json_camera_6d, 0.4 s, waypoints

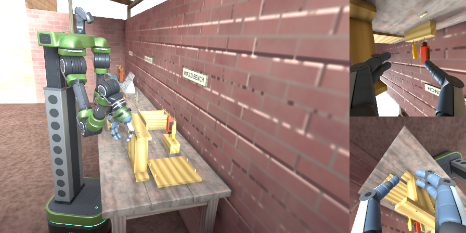R -243 99 1033, -7 94 34, -92 -19 34, 34, tips 0 -26 145, 12 25 147, -12 25 147. L -291 38 1648, 82 52 -25, 49 -41 77, 70, tips 0 44 146, 12 -43 147, -12 -43 146. Base. Camera 745, 8 -95 -31
{"right": {"position": [-0.243, 0.099, 1.033], "rotation": [-0.387, 0.291, -0.875, -0.920, -0.192, 0.343], "gripper": 0.034, "thumb": [0.000, -0.026, 0.145], "index": [0.012, 0.025, 0.147], "middle": [-0.012, 0.025, 0.147]}, "left": {"position": [-0.291, 0.038, 1.648], "rotation": [-0.299, 0.755, 0.584, 0.487, -0.406, 0.774], "gripper": 0.070, "thumb": [0.000, 0.044, 0.146], "index": [0.012, -0.043, 0.147], "middle": [-0.012, -0.043, 0.146]}, "base": [0.000, 0.000, 0.000]}

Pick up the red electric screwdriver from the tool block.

{"right": {"position": [-0.243, 0.099, 1.033], "rotation": [-0.387, 0.291, -0.875, -0.919, -0.193, 0.343], "gripper": 0.034, "thumb": [0.000, -0.026, 0.146], "index": [0.012, 0.025, 0.147], "middle": [-0.012, 0.025, 0.146]}, "left": {"position": [-0.195, 0.000, 1.607], "rotation": [-0.444, 0.400, 0.802, 0.719, -0.375, 0.585], "gripper": 0.071, "thumb": [0.000, 0.044, 0.145], "index": [0.012, -0.044, 0.147], "middle": [-0.012, -0.044, 0.146]}, "base": [0.000, 0.000, 0.000]}
